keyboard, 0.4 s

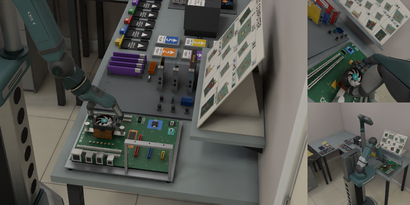R -131 964 1175, 1 100 0, 99 -1 -14, 54, tips 16 11 124, 24 80 125, 6 80 124. Base. Camera 1040, 1 60 80, 100 -2 0

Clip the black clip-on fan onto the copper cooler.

> r12 w1 z12 thumb -1 -30 3 index 1 18 1 middle 0 18 2
